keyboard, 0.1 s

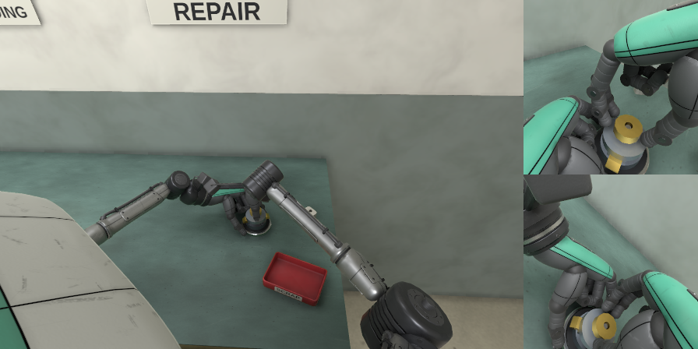R -28 624 576, 0 100 1, -6 -1 100, 33, tips 16 23 124, 24 71 125, 6 70 125, -9 40 66, -22 39 59. L -38 673 580, 57 71 -42, -59 0 -81, 47, tips 14 -5 124, 14 -91 125, 6 -45 63, -10 -43 56, -22 -42 51. Base. Camera 687, -1 66 75, 100 2 0

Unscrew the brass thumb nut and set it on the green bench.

R> a1 f1 q1 x9 thumb 0 1 0 middle 0 -1 0 L> x15
